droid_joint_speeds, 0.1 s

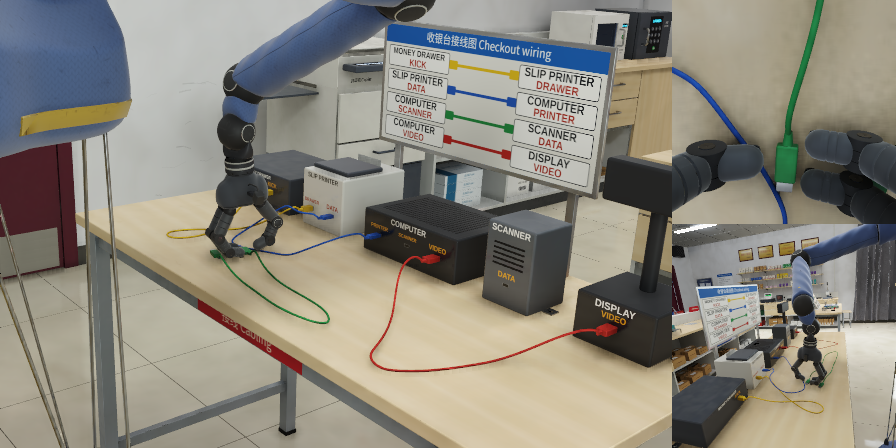R joints 79 9 -120 101 -62 -22 19, 600 61 804, 10 -3 -99, -94 31 -10, 27, tips 0 -26 158, 15 23 159, -15 23 159. Torso joints 890. Base. Camera -562 -1204 1426, 72 63 -31, 67 -74 4

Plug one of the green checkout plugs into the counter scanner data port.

[0.00, 0.00, 0.00, 0.00, 0.00, 0.00, 0.00, 0.87, 0.000, 0.025, 0.000, 0.000, -0.022, -0.001, 0.000, -0.025, 0.000, 0.000, 0.000, 0.000, 0.00]
